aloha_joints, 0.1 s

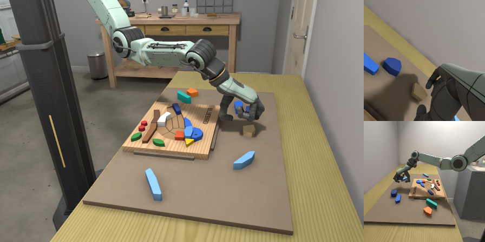R joints 48 37 61 24 -68 -40, 625 -459 62, 2 0 -100, 98 -19 1, 29, tips 22 23 129, 22 89 130, 8 53 89, -13 48 79. Torso joints 730. Base. Camera 390 -1269 509, 5 88 -47, 100 -7 -4
[0.829, 0.644, 1.059, 0.412, -1.180, -0.696, 0.25, 0.022, 0.023, 0.129, 0.022, 0.089, 0.130, 0.008, 0.053, 0.089, -0.013, 0.048, 0.079, 0.730, 0.000, 0.000, 0.000]

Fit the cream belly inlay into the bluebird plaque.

[0.809, 0.686, 0.966, 0.428, -1.111, -0.713, 0.26, 0.022, 0.023, 0.129, 0.022, 0.088, 0.130, 0.008, 0.053, 0.089, -0.013, 0.048, 0.079, 0.729, 0.000, 0.000, 0.000]
